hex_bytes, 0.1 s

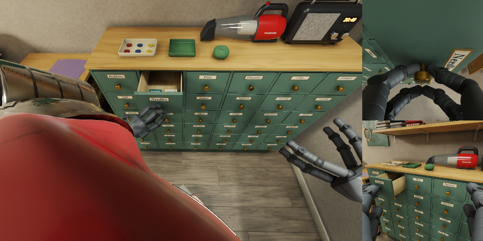R 318 331 175, -40 7 91, 92 -2 40, 126, tips 18 -74 147, 18 74 147, -18 74 147, -18 -74 147. L -82 508 394, 73 0 69, 0 -100 0, 7, tips 19 12 146, 18 -11 146, -18 -6 143, -18 6 143. Camera 552, 0 83 56, 100 0 0

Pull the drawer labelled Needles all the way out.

80080080080080080000080080080080080080080080080080080080074C800752800800800FFF800800800800800800800800800800800800
